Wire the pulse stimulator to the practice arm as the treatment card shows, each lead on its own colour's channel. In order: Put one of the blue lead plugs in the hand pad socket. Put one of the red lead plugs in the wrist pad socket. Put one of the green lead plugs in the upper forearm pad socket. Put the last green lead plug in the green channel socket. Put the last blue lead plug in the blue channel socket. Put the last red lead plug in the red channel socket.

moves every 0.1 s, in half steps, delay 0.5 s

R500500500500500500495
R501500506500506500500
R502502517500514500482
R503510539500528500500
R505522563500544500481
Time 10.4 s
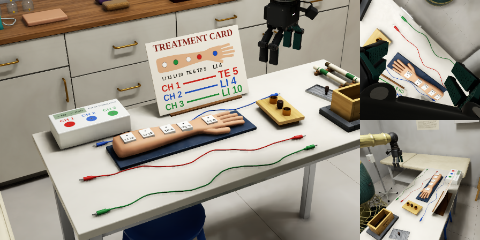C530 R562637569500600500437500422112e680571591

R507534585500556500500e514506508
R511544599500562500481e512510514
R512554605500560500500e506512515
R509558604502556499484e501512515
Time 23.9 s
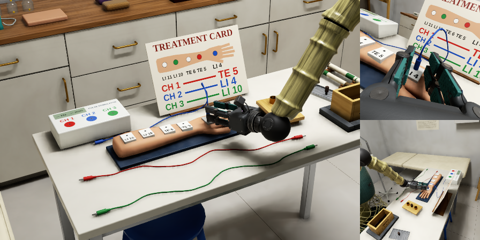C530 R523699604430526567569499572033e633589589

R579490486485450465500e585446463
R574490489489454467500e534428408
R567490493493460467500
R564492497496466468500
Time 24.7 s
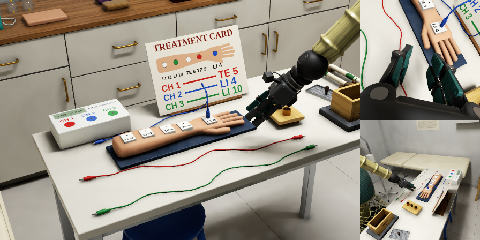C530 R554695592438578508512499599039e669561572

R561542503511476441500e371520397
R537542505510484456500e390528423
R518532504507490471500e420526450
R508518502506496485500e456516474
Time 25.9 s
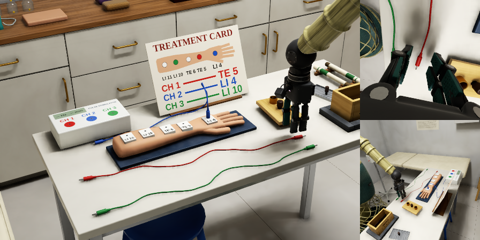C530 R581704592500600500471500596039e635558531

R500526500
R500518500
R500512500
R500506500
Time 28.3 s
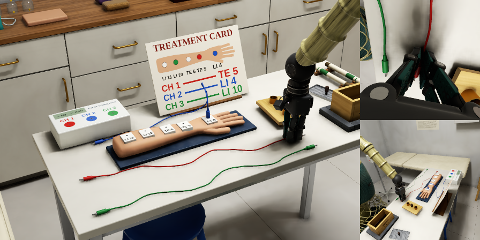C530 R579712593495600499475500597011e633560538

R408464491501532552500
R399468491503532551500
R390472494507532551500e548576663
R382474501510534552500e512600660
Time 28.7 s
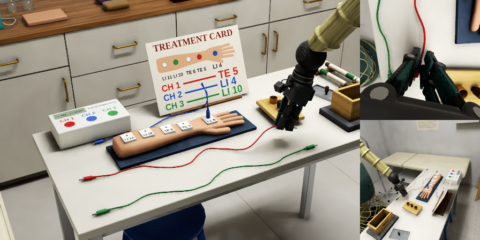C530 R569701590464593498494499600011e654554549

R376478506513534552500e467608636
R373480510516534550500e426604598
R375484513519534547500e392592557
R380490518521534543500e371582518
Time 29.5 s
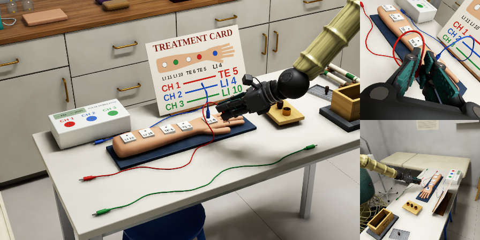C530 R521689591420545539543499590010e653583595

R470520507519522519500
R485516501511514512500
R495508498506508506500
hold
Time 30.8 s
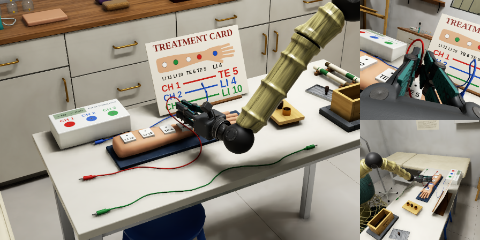C530 R496693598433500575575500567010e612606586

hold
hold
R497506499
R496500497
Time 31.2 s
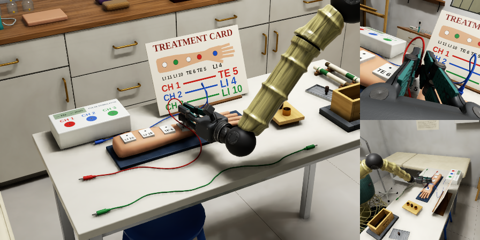C530 R497696598433500575575500567010e611608587

R495494496
R495490496
R496490497
hold
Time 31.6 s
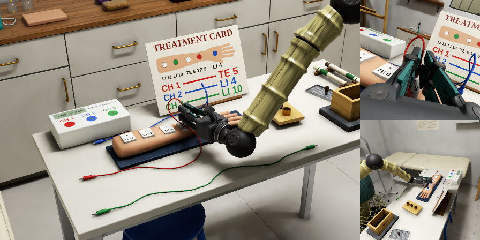C530 R497696598434499575575500566010e611608587

hold
hold
R504500503
R507502508
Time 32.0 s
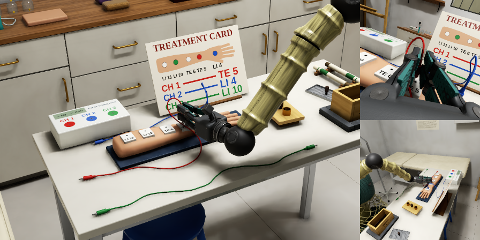C530 R496694598433500575575500567010e611607586

R504506507
R501510502e494504497
R500514500
R500514500
hold
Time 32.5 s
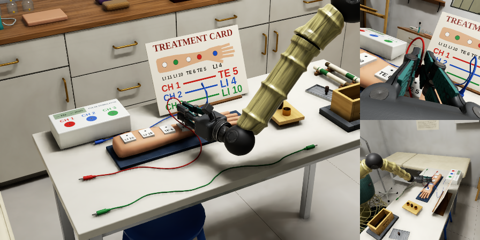C530 R497694598433500575575500567010e612607587

hold
hold
R500512500
R500520500
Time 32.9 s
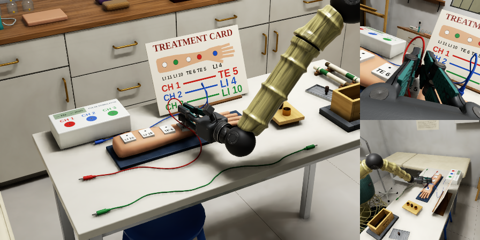C530 R497696599433500575575500567010e610608587

R500522500
R500524500
R500522500
R500518500
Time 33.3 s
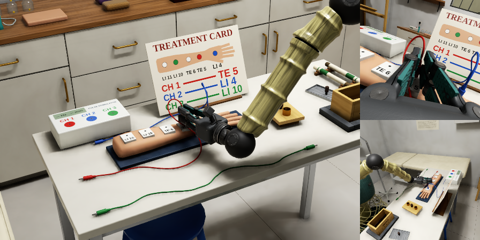C530 R497698599433500575575500567010e610609587

hold
hold
R500508500
R500498500
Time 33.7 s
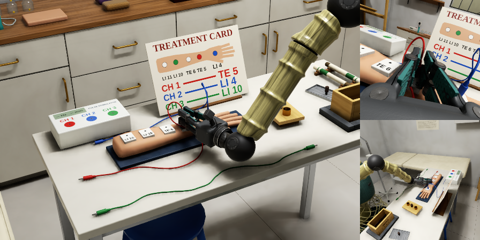C530 R497699599434498575575500566010e609611587

R500496500
R500496500499500498516
hold
hold
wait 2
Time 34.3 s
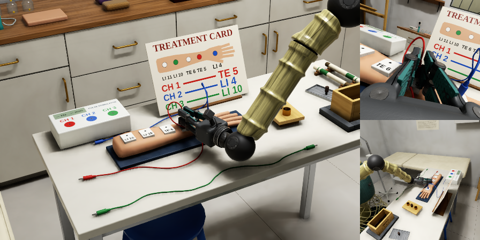C530 R497699599433500575575500567010e610610587

hold
R507498492493500495500
R514498483483500486503e523472501
R528494471472500474500e546452505
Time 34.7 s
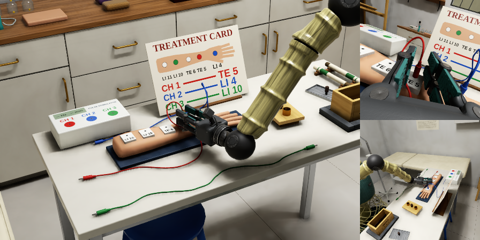C530 R497699599433500575575500567026e610610587

R540494460461498462504e568440513
R555494454453490455500e590432524
R568494454454478452503e610432531
R584494459459464454500
R599496464464456456500
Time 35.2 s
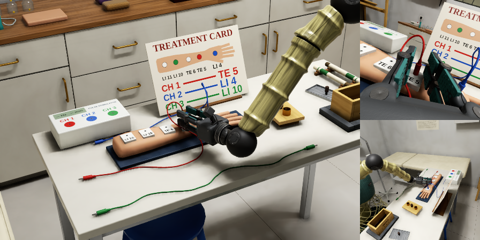C530 R499699596434512574575500567030e615604588

R603496476472456461500
R601496484479458466500
R596498489483462468504e588442477
R592498493488466470500e575456479
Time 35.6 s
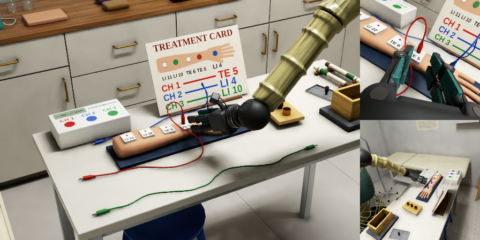C530 R512698587438554556566498575036e638590594

R587494493492468473500
R595500494491466471500
R610502497493462467500
R619502492496458463500
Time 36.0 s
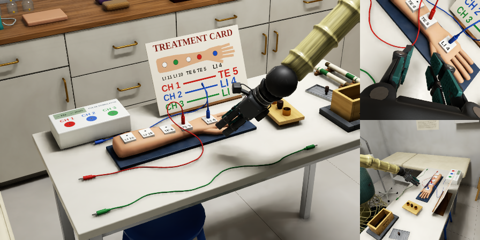C530 R534697582443578525539499592039e662579595

R621506489500452459500
R615518490504448457500
R597530490507450458500
R571536493508456464500
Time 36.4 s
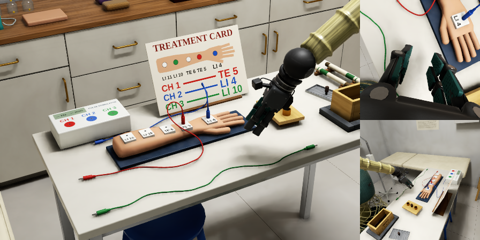C530 R554696580456590507514499599040e682584605

R541534496506468474500
R520526498504480482500
R507512501
hold
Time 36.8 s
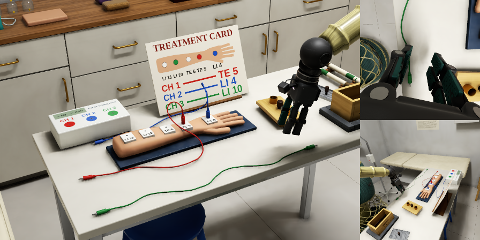C530 R580698578483598498478499597040e694592612

hold
hold
R500512500500500500493
R500524500500500500484
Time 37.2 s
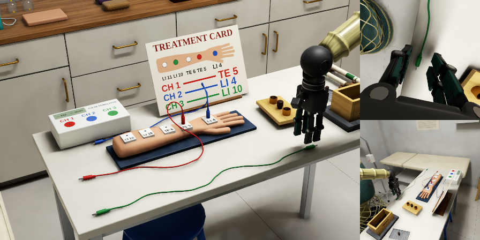C530 R588704577500600499458500591040e689593613

R498536501
R498540501500502500500
R500534500
R500526500
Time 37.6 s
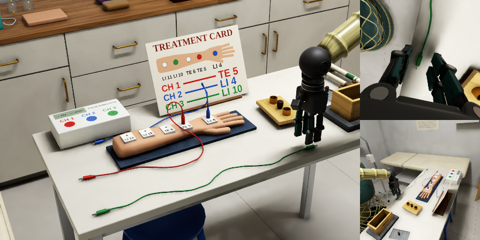C530 R588705578500600500458500591040e689593613

R499518498
R499512498
R500506500
hold
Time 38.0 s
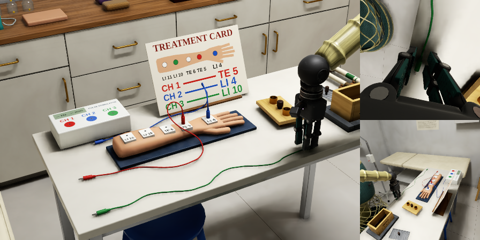C530 R588712578500600499459501591024e685596615

R500506500500500500476
hold
hold
hold
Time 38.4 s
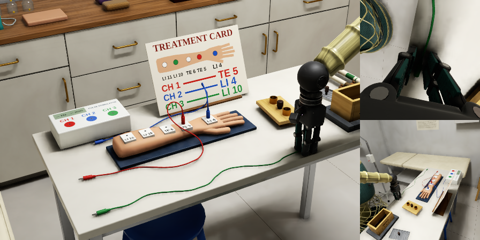C530 R588715578500600500459500591024e684596615

hold
hold
hold
hold
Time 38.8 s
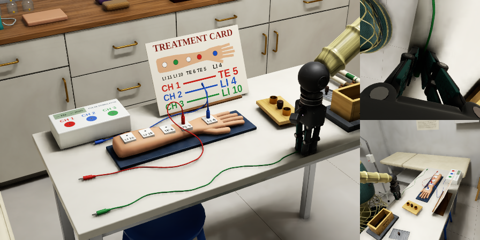C530 R588715578500600500459500591011e684596615

R498496501
R494486501499504503500
R484466500498512508500
R471450497494520515500
R450442496493530524500
R428444498492536532500
R408448498494538535500
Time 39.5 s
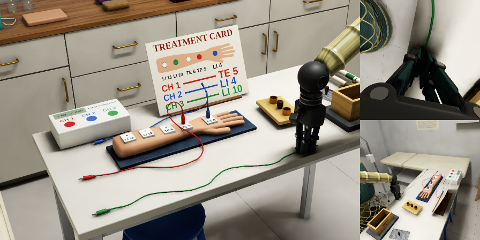C530 R587714578499600499460500592010e685596615

R393456499496540539500
R382464501499538539500
R379470500502534538500e426444440
R376474502504532537500e409436424
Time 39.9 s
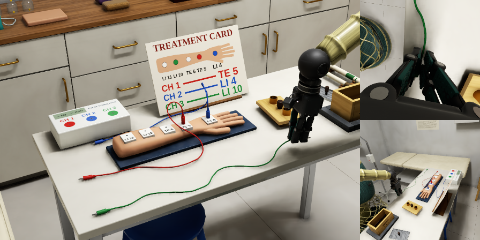C530 R576703577482598497480500598010e689593613

R376476502505528534500e398440412
R381480503507526533500e397454415
R386484503510524531500e404484441
R384486504512524530500e410520481
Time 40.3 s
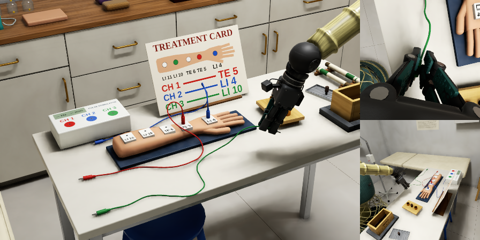C530 R552694578456590504508500600010e678584604

R377486508513526532500e409548509
R373486510515524535500e405562513
R374488507518524538500e400568504
R376490506521526539500e391572493
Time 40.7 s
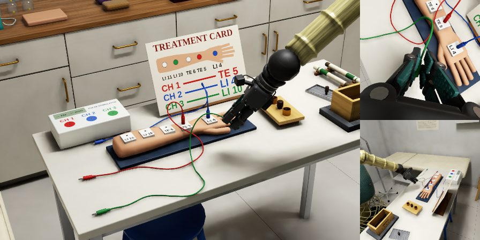C530 R526690578439577518528500596010e656576589

R379492507524526539500e386572478
R391498509526524540500e385572465
R406504508529524541500
R426510506530524538500
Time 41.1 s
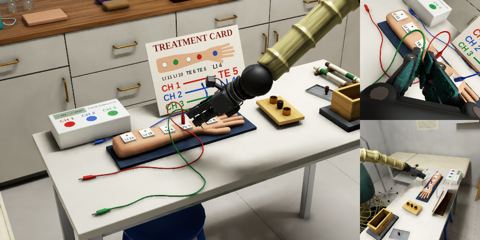C530 R499687580428558538546499589010e635587589

R446516502530522534500
R470516500526516527500
R486512499519510517500
R496506500509504509500
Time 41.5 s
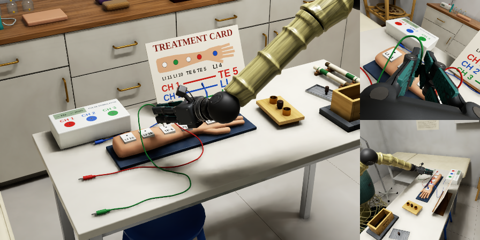C530 R475686582425528560562500578010e611602582

R499502498
hold
hold
R505506504
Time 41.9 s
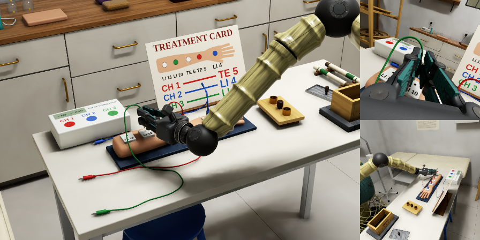C530 R467689583430502571571500570010e597614574

R507510508
R507508508
R506508506
R504510503
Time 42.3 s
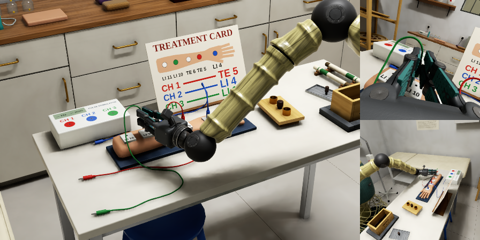C530 R466690583430500572572500570010e596615573

R500512500
R500514500
R500512500e492506493
R502510499
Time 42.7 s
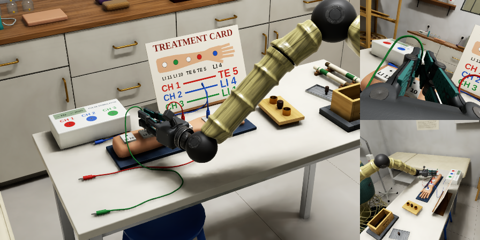C530 R468692584430500571571500570010e596616574

hold
hold
hold
R500510500
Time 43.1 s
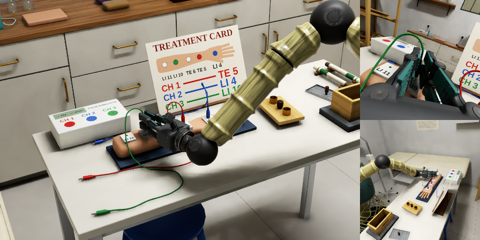C530 R468694585430500572572500570010e595617574

R500518500
R500522500
R500526500
R500520500
hold
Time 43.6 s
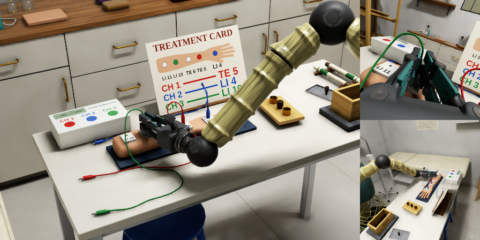C530 R468695585430500572572500570010e595618574

hold
R500508500
R500498500
R500496500
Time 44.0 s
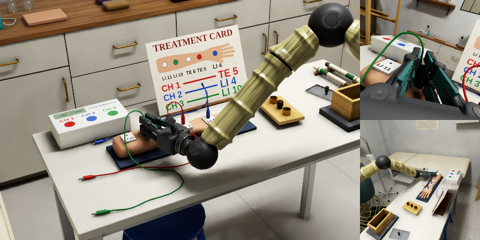C530 R468696585430499572572500570010e594619574

R500496500499500498516
hold
hold
hold
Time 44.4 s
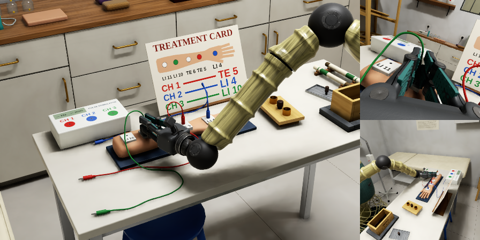C530 R468696585430500572572500570010e594619574

hold
hold
R507498492494500494500
R516498484485500485503
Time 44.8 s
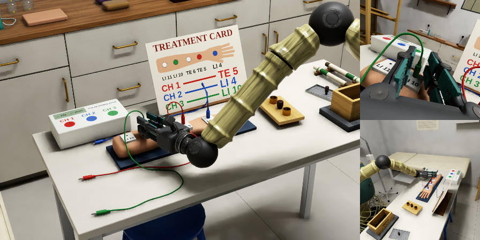C530 R468696585430500572572500570027e595618575

R529494473472500474500
R541492462464496463504
R551490456465482460500e577432538
R559486459469464464500e595434553
R564482474477446471500
R567480489486434478504
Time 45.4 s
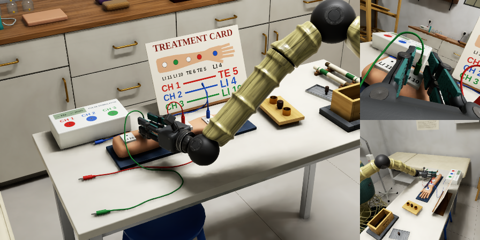C530 R470696582431511571572500570030e599613577

R571482500492428481500
R571482509495430482500
R564484517496438484500e593452515
R554486520499448485500
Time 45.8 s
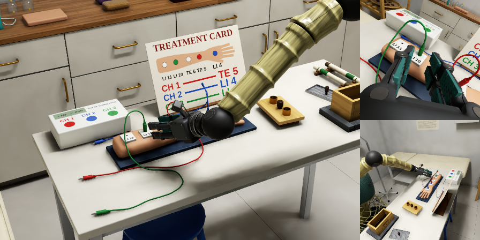C530 R482693573427545551557499582033e619600588

R547486524500452487500
R548480529501452486503e497406390
R556478540504448482500e494434414
R563482552508444477500e494462447
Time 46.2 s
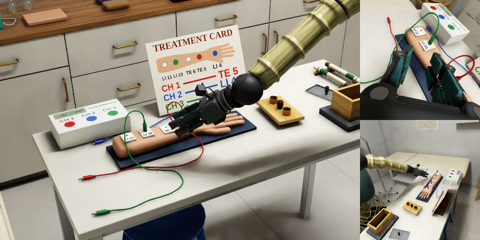C530 R497689574419558509510499599037e643592599

R567484564512438475500e485484467
R567482573518434474500e475498479
R560482581522432474500
R554484587527432474500
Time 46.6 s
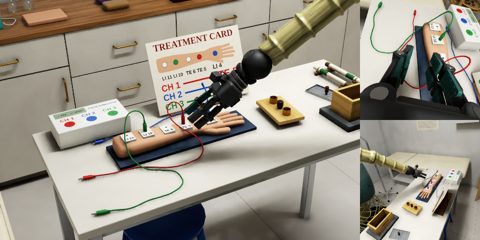C530 R508685579427565480473499596040e646575582

R545486587532432476500
R537484585536432478500
R527486579541436482500
R519486572543438488500
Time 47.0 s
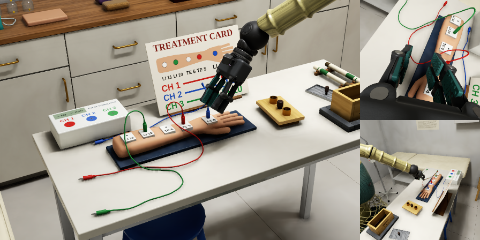C530 R522681593454579459432498573040e643574578

R512488555544442492500
R507490542542448498500
R503492526534460500500
R500494513522474499500
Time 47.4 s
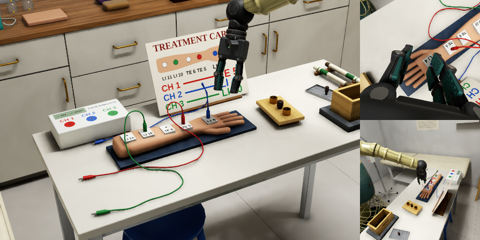C530 R531677612488593465405499530040e634578576

R498498505513488500500
hold
R501500502
R501500502500500500500
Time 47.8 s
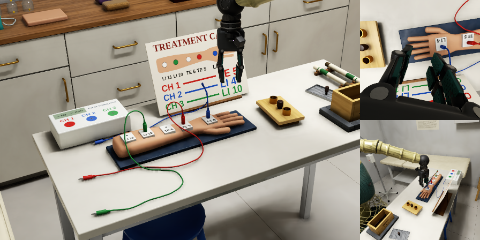C530 R533675623500600492401499490040e631575569

hold
B500500506
B500500518
B500500532
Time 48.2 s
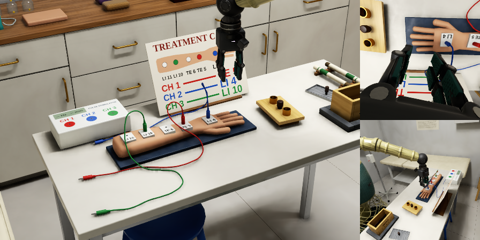C530 R533674624500600500402500482040e630574567

R495500496 B500500544
B500500555
R498500496 B500500563
R498500496 B500500570
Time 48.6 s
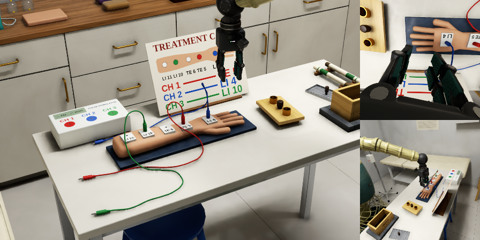C530 R531674622500600500402500480040e628574566

B500500573
B500500574
B500500571
B500500566
